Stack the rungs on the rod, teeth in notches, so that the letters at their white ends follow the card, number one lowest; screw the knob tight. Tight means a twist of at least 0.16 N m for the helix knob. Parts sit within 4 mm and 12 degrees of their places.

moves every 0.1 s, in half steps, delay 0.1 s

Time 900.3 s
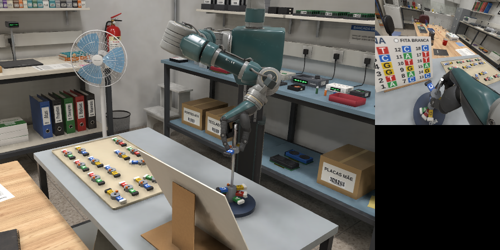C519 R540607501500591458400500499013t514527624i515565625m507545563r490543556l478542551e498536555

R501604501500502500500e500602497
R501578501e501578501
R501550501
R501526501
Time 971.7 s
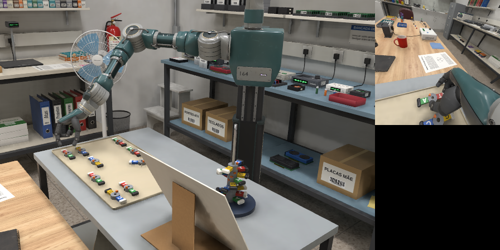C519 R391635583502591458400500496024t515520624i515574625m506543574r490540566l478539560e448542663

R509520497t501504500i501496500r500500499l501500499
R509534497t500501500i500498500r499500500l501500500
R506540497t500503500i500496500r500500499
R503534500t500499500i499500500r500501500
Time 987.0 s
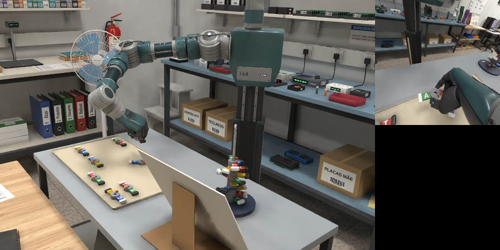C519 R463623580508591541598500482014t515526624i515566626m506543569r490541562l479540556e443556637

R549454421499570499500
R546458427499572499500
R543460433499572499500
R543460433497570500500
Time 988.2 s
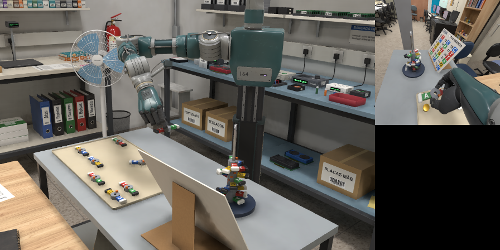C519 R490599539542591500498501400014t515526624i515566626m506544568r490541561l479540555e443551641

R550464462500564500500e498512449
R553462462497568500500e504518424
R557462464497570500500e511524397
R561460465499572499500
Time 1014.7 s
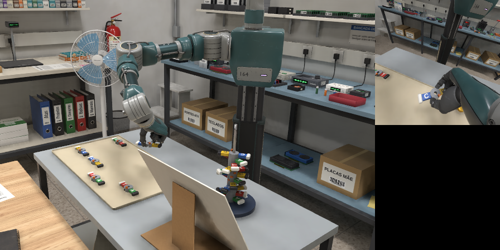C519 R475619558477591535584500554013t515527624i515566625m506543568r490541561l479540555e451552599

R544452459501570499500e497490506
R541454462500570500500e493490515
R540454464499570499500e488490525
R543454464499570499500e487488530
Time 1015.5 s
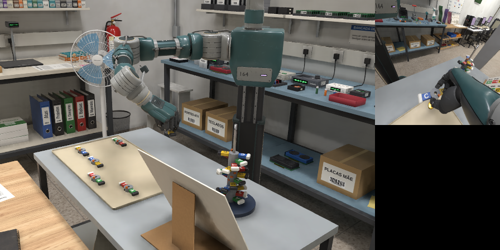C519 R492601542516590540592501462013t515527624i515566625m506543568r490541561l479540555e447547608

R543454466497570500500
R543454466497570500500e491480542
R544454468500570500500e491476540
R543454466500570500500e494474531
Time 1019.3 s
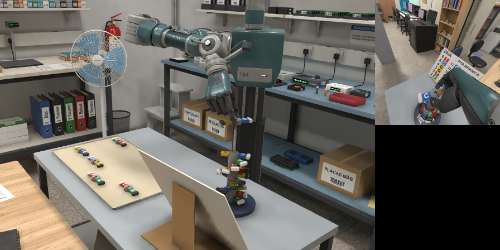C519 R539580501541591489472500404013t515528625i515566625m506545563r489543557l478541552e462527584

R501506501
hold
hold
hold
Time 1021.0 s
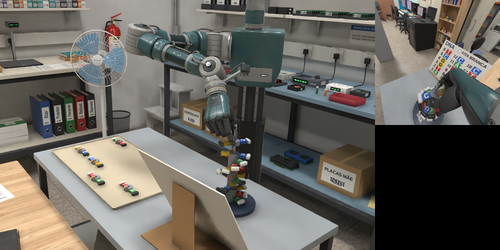C519 R539598501541591488471501404013t515527625i515566625m506545563r489543557l478541552e463536581

R504518501
R504512501
R503508500
R501508501t501510497i501491498
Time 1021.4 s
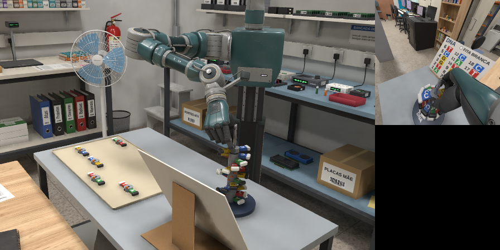C519 R540601501541590488471500404013t515527625i515566625m506545563r489543557l478541552e463538580

Rt500504499i500497499
Rt500499500i500501500
Rt500499500i500501500
Rt500498500i500502500
Rt500498500i500502500
Rt500494500i500505500m500500502r500499501l500499501
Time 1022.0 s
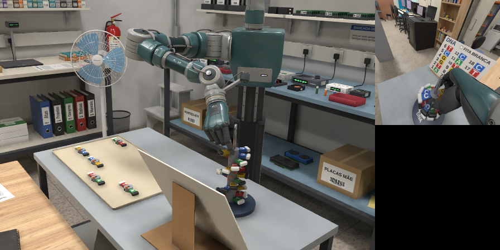C519 R539602501541591488471500404017t515525625i515568625m506545563r489543557l478541552e463539580

Ri500505500m500499505r500498503l501498503
Rm500500506r501497504l501498503
Rt500499500m500500506r500499506l501499505
Rm500500505
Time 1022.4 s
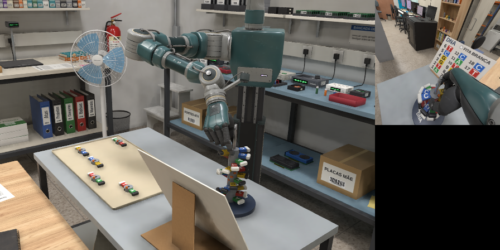C519 R539602501541591488471500404025t515519625i515573625m506544569r490540560l479539555e463539580

Rm500499504r500501503l500500503
Rm500499503r500500502l500500502
Rr500500502
hold
hold
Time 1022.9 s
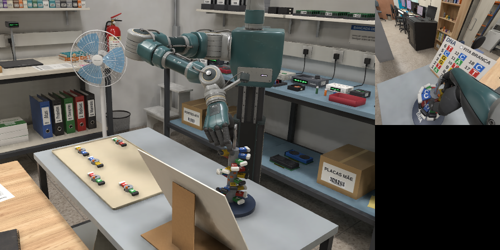C519 R539602501541591488471500404024t515519625i515574625m506543574r490540566l478539559e463539580

R496482504
R483466508e488474520
R449452519
R416454535
R388474554
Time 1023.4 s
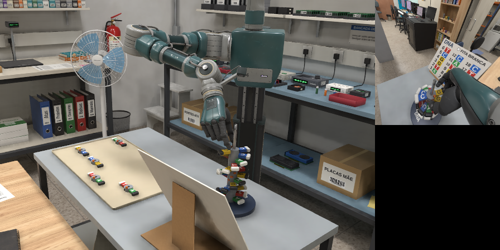C519 R533595503541591488471500404024t515519625i515574625m506543574r490540566l478539559e457534589

R380500569e438510620
R380522578e444518631
R383530581e456526633
R385536582501500501500e466536637
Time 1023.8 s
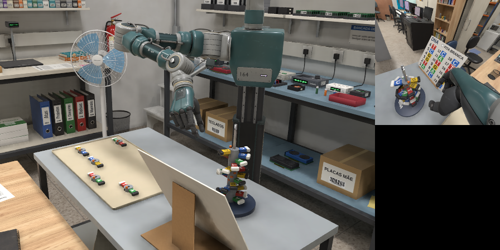C519 R509595517541590488471500404024t515519625i515574625m506543574r490540566l478539559e445538615

R385534582e480536634
R385534582e492534634
R385532582
R386532584501498501500
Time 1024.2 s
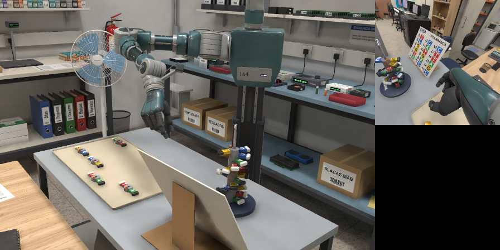C519 R485602533541590488471500404024t515519625i515574625m506543574r490540566l478539559e443545642

R385532585
R385532582
R385532582e525524582
R385532582500498500500e525528568
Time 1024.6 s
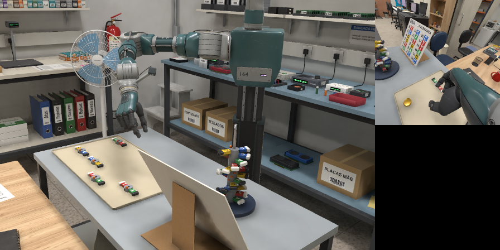C519 R462609549541591488471500404024t515519625i515574625m506543574r490540566l478539559e447550661

R386532584
R386532584
R386532584
R386530581
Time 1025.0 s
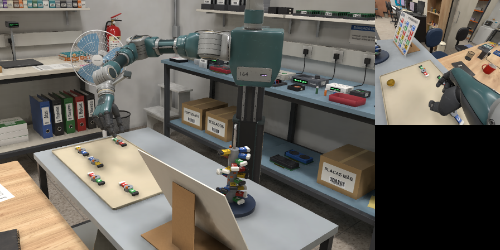C519 R438615566541590488472500404024t515519625i515574625m506543574r490540566l478539559e451554671

R386532581501498501500e503520500
R386532581
R389534578
R407546566500498500500
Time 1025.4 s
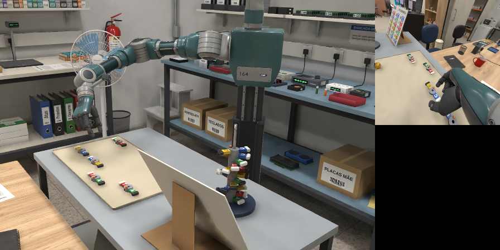C519 R414622582541590488472500404024t515519625i515574625m506543574r490540566l478539559e451557670

R432556550
R460554531500500503500
R486540514
R501522504501500504500
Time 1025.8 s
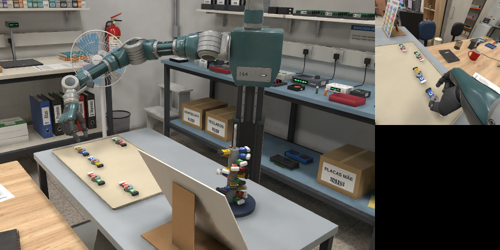C519 R401632590541590488473500404024t515519625i515574625m506543574r490540566l478539559e447553660

hold
hold
R507496501
hold
R506490503
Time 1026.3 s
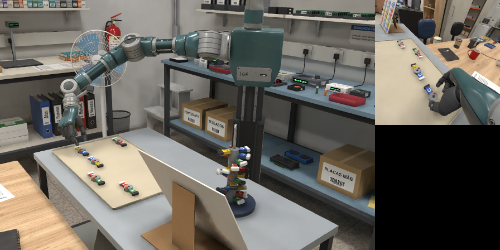C519 R401635591540591489473500404024t515519625i515574625m506543574r490540566l478539559e446552658

R504476501
R508448500499498499500
R516412496
R524386490501494499500
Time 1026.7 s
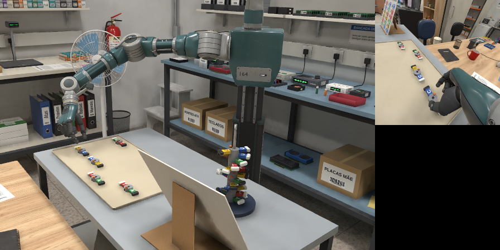C519 R401628590541591488474500404024t515519625i515574625m506543574r490540566l478539559e448553664

R536372482501488499500
R543370472500484500500
R547372468500484500500
R548374467500484500500
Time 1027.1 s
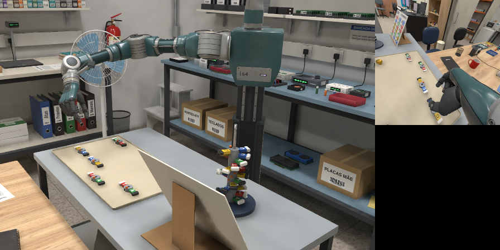C519 R408604586541591492481500402024t515519625i515574625m506543574r490540566l478539559e450552669

R548372467501482499500
R547376468500484497500
R546382469500488497500e488496467
R537404478499492499500
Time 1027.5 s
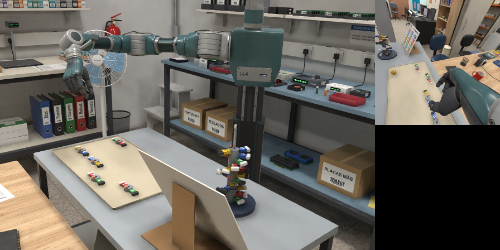C519 R416579580542591497491500400024t515519625i515574625m506543574r490540566l478539559e449550666

R527430485
R516464493500498500500
R509484497
hold
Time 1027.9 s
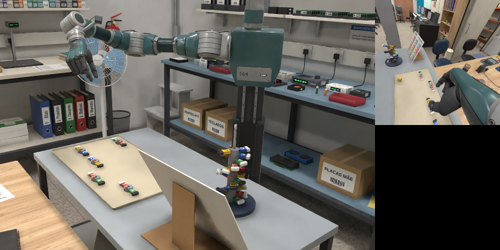C519 R421567577542591497494500400024t515519625i515574625m506543574r490540566l478539559e448549663

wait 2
R503498500
R503496500
R504492499501498501500
R504488499501498504500
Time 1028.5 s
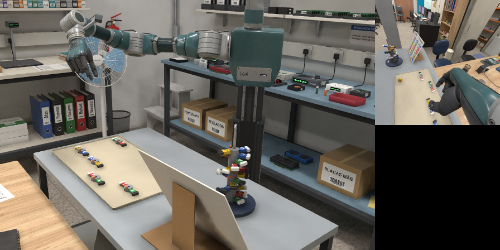C519 R421566576542591498494500400024t515519625i515574625m506543574r490540566l478539559e448549663

R504484496501498504500
R506482494500498506500
R506480492501498507500
R507478490503496509500
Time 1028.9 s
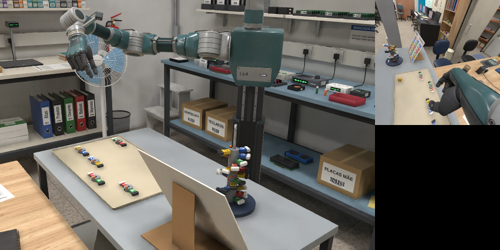C519 R421564575539592499496501400024t515519625i515574625m506543574r490540566l478539559e447548661

R509476489501496507500
R511476486501494507500
R513476485501494507500
R514476480503494509500
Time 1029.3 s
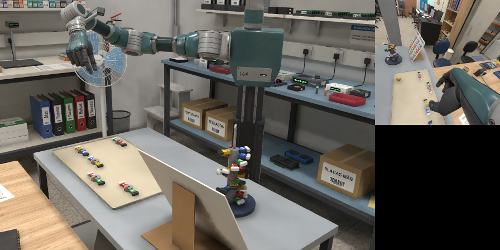C519 R422559573534594502499502400024t515519625i515574625m506543574r490540566l478539559e446546657

R516476479501494507500
R517480478501494507500e495486474
R517482478501492504500e496488476
R519486479501492504500e495488477
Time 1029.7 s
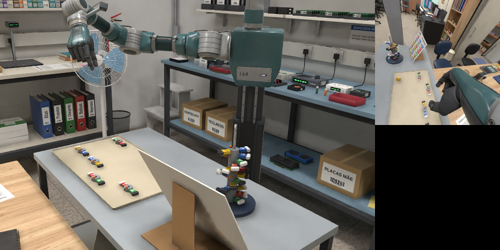C519 R424555568530595504503503400024t515519625i515574625m506543574r490540566l478539559e445544653

R519490479500492503500e496496479
R519492479499494501500e496496482
R517496480500494500500e497498483
R516498485499496499500e497496489
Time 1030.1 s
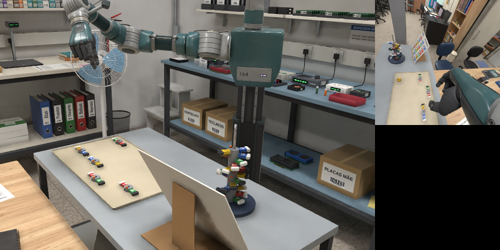C519 R427554564528596506508503400024t515519625i515574625m506543574r490540566l478539559e444543649

R514504489499496499500e499500496
R511508494497498497500e500502500
R507512499499498496500e500504503
R503514503497500494500e500504506
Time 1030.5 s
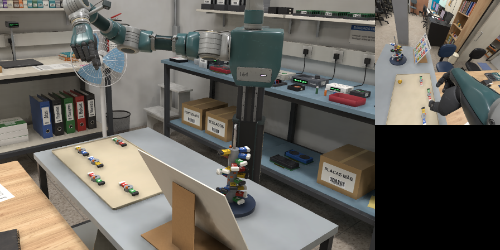C519 R429555561529595506511502401024t515519625i515574625m506543574r490540566l478539559e444543648

R500514506499502493500e501504510
R497516511499504493500e503504514
R494518517499506493500e503504517
R491518520497506494500e500612458
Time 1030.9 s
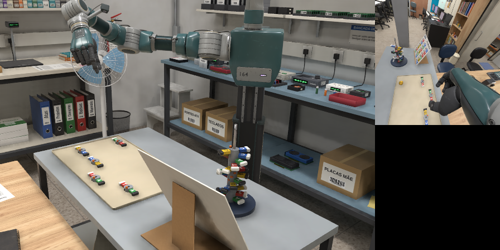C519 R429558562534594504509501400024t515519625i515574625m506543574r490540566l478539559e444544651

R490518524499506496500e502620456
R487516527497508494500
R483522537499512493500e504540524
R483526542499512493500
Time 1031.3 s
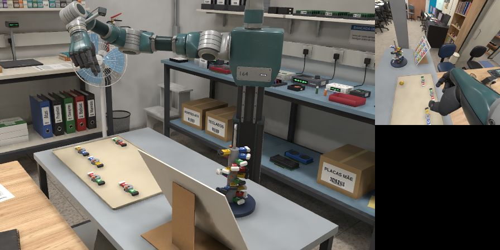C519 R426560565537593503506501400024t515519625i515574625m506543574r490540566l478539559e445548654

R485524537500510494500
R490510527500508497500e505500526
R491510525500506497500
R491508525501506499500e505480528
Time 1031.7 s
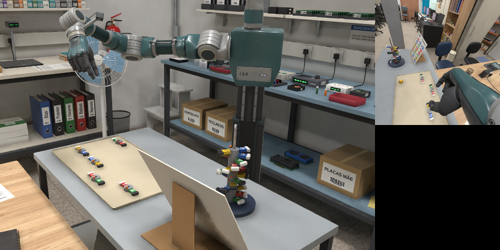C519 R423565572541591499499500400024t515519625i515574625m506543574r490540566l478539559e446551658

R493506524500506500500
R496504518501504499500
R498502513
R500500506500502500500
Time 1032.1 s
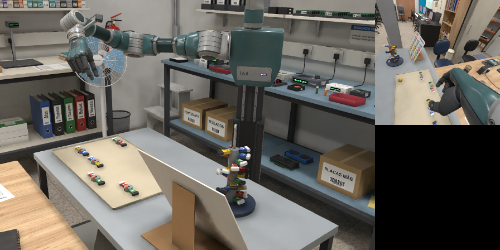C519 R421566576542591498496500400024t515519625i515574625m506543574r490540566l478539559e447550662

hold
R503498503
hold
hold
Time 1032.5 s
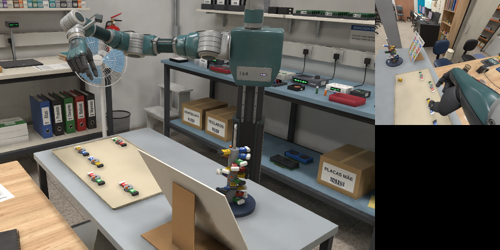C519 R421566576542591498495500400024t515519625i515574625m506543574r490540566l478539559e447550662

hold
hold
hold
R503500503
hold
hold
R504500501
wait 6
Re499508493
hold
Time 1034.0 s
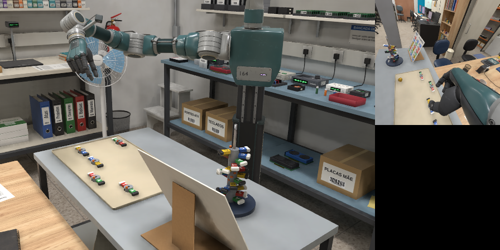C519 R421567576542591498495500400024t515519625i515574625m506543574r490540566l478539559e448551662

Re497514489
hold
Re497514489
R504500501
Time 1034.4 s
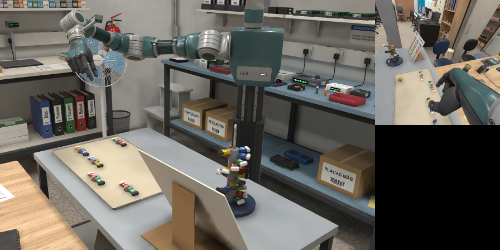C519 R421567576542591498495500400024t515519625i515574625m506543574r490540566l478539559e447554661

R503500500e499516490
R500512503e500510497
R494528508499500499500
R483560517499504499500
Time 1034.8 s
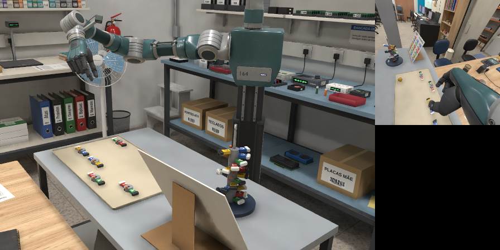C519 R420568577542591498495500400024t515519625i515574625m506543574r490540566l478539559e448556661

R473592524499508499500
R464616529500512500500e515536524
R461626532500514500500
R461628532499516501500
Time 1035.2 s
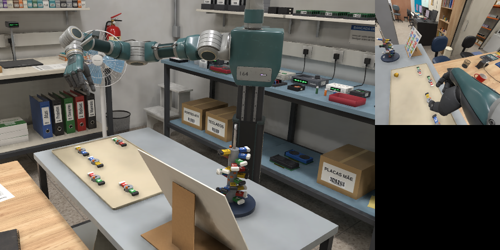C519 R414587581542590495489500401024t515519625i515574625m506543574r490540566l478539559e450562665

R461630532501518501500
R461630532501518501500e510526504
R461628532500516500500e506530492
R471612525499512501500e503532486
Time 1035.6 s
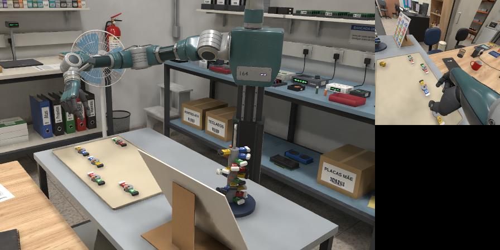C519 R406613587542590491478500403024t515519625i515574625m506543574r490540566l478539559e452568667

R480590520500508503500e507548479
R490572513e517580466
R497556506500502500500e519580462
R503538500e513556468
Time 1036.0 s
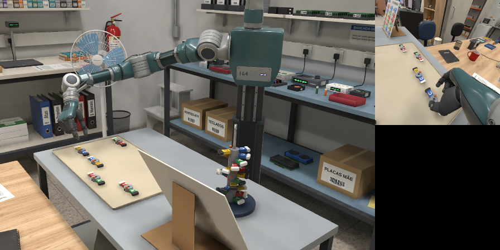C519 R401631591541591488473500404024t515519625i515574625m506543574r490540566l478539559e455580662

R504516499e506524480
hold
hold
hold
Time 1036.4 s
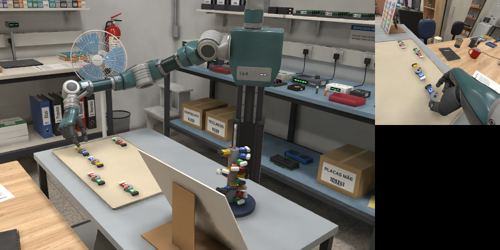C519 R401635590541590489473500404024t515519625i515574625m506543574r490540566l478539559e456583660

hold
hold
R503496500
R503494500
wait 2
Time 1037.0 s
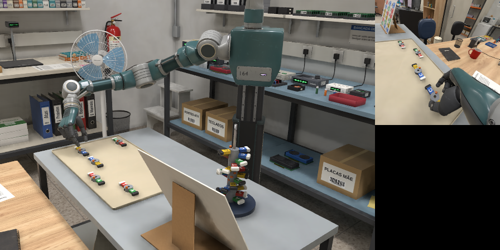C519 R401635590541591489473500404024t515519625i515574625m506543574r490540566l478539559e456583660

hold
R501506499t500502500i500499500e500512483
R500518497t500507499i500495499m500500499r500500499e505526470
R500532497t500502500i500498500m500501500r500500501e506532466
R504530499t500504499i500497500r500499500e506522475
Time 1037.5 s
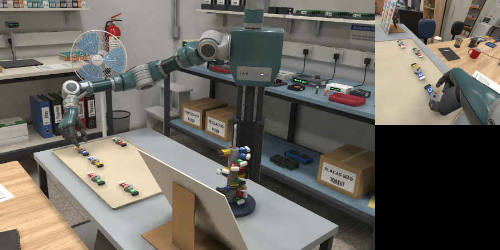C519 R401637590541591488473500404019t515523624i515571625m506543574r490540565l478539559e457587657

R507518501t500498500i500501500m500500501r500500501
R506504503i500501500
hold
hold
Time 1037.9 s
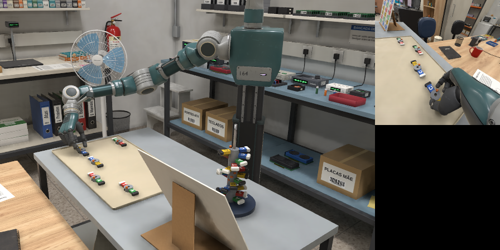C519 R401640590541591488473500404020t515522624i515571625m507544574r490540566l478539559e458589656

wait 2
R504496501e496506499
Re496512501
Re493520504
Re493522504
